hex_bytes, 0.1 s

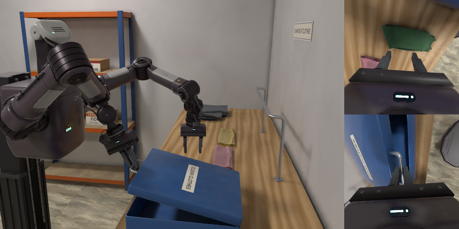R -138 473 1053, 44 89 -8, -88 45 17, 10. L 93 529 1343, 0 100 0, -100 0 2, 55. Base. Camera 674, 0 26 97, 100 0 0

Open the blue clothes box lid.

7FA7FB7F8800800800EED8008008008008008007FC800800800
